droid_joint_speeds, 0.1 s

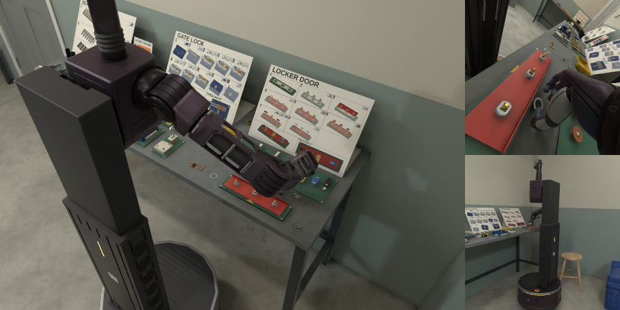R joints 13 58 -38 75 103 -70 -99, 331 -322 818, -10 1 -99, 0 100 1, 22, tips 13 16 90, 14 63 91, 5 37 63, -8 34 55, -17 33 50. Torso joints 780. Base. Camera -452 -721 1803, 59 43 -68, 59 -81 0

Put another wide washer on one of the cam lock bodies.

[0.89, -0.35, -1.04, -1.01, 0.33, -0.55, -0.01, 0.73, 0.000, 0.000, 0.000, 0.000, 0.000, 0.000, 0.000, 0.000, 0.000, 0.000, 0.000, 0.000, 0.000, 0.000, 0.000, -0.005, 0.000, 0.000, 0.00]
